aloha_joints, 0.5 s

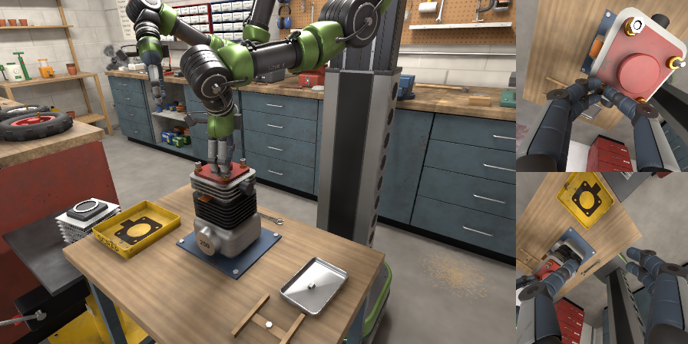R joints 23 15 107 41 -106 121, 535 -335 385, 0 0 -100, -59 -81 0, 70, tips 0 -45 145, 12 43 147, -12 43 146. L joints -23 40 44 31 -110 48, 583 -56 255, 2 -5 -100, -92 -38 0, 0, tips 0 9 145, 12 -9 146, -12 -7 146. Torso joints 830. Base. Camera 1027 395 549, -70 -56 -44, -61 79 -4
[-0.403, 0.704, 0.768, 0.541, -1.919, 0.844, 0.00, 0.000, 0.009, 0.145, 0.012, -0.009, 0.146, -0.012, -0.007, 0.146, 0.393, 0.259, 1.872, 0.708, -1.848, 2.111, 0.56, 0.000, -0.045, 0.145, 0.012, 0.043, 0.147, -0.012, 0.043, 0.146, 0.830, 0.000, 0.000, 0.000]

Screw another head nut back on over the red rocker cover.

[-0.388, 0.627, 0.907, 0.646, -1.798, 1.160, 0.07, 0.000, 0.014, 0.145, 0.012, -0.013, 0.147, -0.012, -0.012, 0.146, 0.393, 0.259, 1.872, 0.708, -1.848, 2.111, 0.56, 0.000, -0.045, 0.145, 0.012, 0.043, 0.147, -0.012, 0.043, 0.146, 0.830, 0.000, 0.000, 0.000]
